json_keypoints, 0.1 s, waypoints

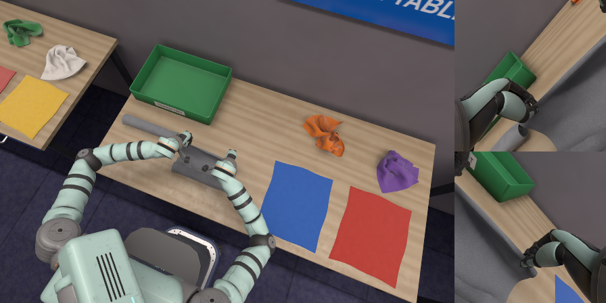R 557 -92 88, 1 0 -100, 100 1 1, 0, tips 13 33 106, 18 43 106, 4 43 106. L 559 110 88, 0 0 -100, -100 0 0, 0, tips 14 -37 102, 17 -48 104, 4 -46 103. Base. Camera 247 -209 1122, 31 13 -94, 39 -92 0
{"right": {"points": [555.9, -92.7, 207.5, 547.0, -92.4, 87.4, 567.0, -92.3, 87.6], "thumb": [12.5, 32.9, 106.2], "index": [18.0, 43.2, 105.8], "middle": [4.3, 42.5, 106.4]}, "left": {"points": [558.5, 109.9, 207.9, 548.9, 109.9, 87.8, 568.9, 109.9, 87.9], "thumb": [13.8, -37.3, 101.8], "index": [17.5, -47.9, 104.1], "middle": [3.5, -46.2, 103.3]}, "base": [0.0, 0.0, 0.000]}

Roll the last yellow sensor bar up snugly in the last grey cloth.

{"right": {"points": [533.4, -94.2, 221.4, 523.0, -94.6, 101.4, 543.0, -94.7, 101.3], "thumb": [14.2, 56.9, 97.9], "index": [16.1, 27.9, 98.9], "middle": [4.2, 34.3, 102.1]}, "left": {"points": [534.3, 107.8, 222.2, 524.4, 108.1, 102.2, 544.4, 108.0, 102.3], "thumb": [14.6, -45.0, 98.6], "index": [17.0, -39.9, 101.0], "middle": [3.6, -45.4, 102.6]}, "base": [0.0, -0.9, 0.000]}
